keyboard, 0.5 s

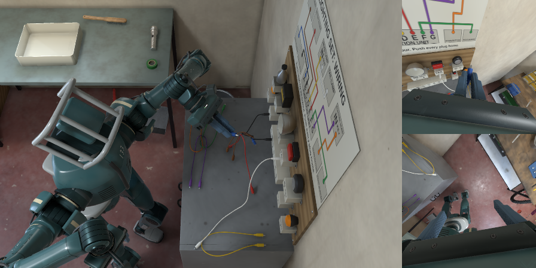R -254 1081 264, 0 100 0, -47 0 -88, 110. L 74 984 616, 74 50 -44, -51 0 -86, 11. Base. Camera 2421, -1 85 52, 100 1 0

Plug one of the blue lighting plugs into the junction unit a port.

L> d3 r52 w16 k2 q5 l3 x11
